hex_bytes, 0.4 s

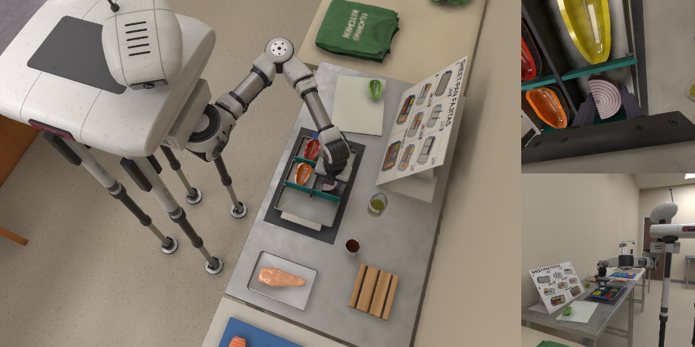R 138 1332 604, 0 100 0, 93 0 -37, 43. Base. Camera 1361, -7 90 44, 100 8 0

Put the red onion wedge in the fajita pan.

8007FC84280080080078E800800800
